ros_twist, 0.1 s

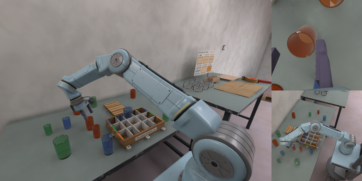R 622 204 101, -23 -26 -94, -76 65 1, 58. Base. Camera -4 315 476, 76 -54 -35, -58 -82 1

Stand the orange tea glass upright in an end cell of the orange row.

twist: {linear: {x: 0.019, y: 0.011, z: -0.071}, angular: {x: 0.00, y: 0.00, z: 0.00}}
gripper: {position: 0.058}
cmd_vel: {linear: {x: 0.000, y: 0.000}, angular: {z: 0.00}}
